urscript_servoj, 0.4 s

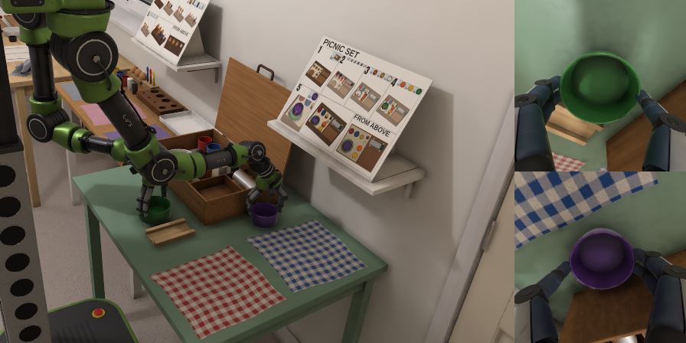R joints -6 22 66 -21 -52 -147, 659 -195 49, 0 -1 -100, -94 34 0, 84, tips 0 -49 145, 12 52 146, -12 52 147. L joints -54 -8 103 -40 -92 -94, 331 -6 47, 0 0 -100, 83 56 0, 104, tips 0 61 146, 12 -60 147, -12 -61 147. Torso joints 678. Base. Camera -219 -1369 1027, 50 71 -49, 84 -53 9
servoj([-0.1003, 0.3756, 1.1548, -0.3670, -0.9143, -2.5595]) # right
rq_move(85) # right
set_thumb([0.000, -0.049, 0.145]) # right
set_index([0.012, 0.052, 0.146]) # right
set_middle([-0.012, 0.052, 0.147]) # right
servoj([-0.9511, -0.1465, 1.7914, -0.6990, -1.6087, -1.6365]) # left
rq_move(44) # left
set_thumb([0.000, 0.061, 0.146]) # left
set_index([0.012, -0.060, 0.147]) # left
set_middle([-0.012, -0.061, 0.147]) # left
set_torso([0.678])
set_base([0.000, 0.000, 0.0000])

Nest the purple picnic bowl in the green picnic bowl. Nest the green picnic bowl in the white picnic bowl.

rq_move(115) # right
set_thumb([0.000, -0.035, 0.144]) # right
set_index([0.012, 0.039, 0.146]) # right
set_middle([-0.012, 0.040, 0.147]) # right
servoj([-0.9524, -0.1455, 1.8786, -0.7034, -1.6768, -1.6925]) # left
rq_move(75) # left
set_thumb([0.000, 0.048, 0.148]) # left
set_index([0.012, -0.050, 0.148]) # left
set_middle([-0.012, -0.050, 0.148]) # left
set_base([0.000, 0.000, 0.0001])
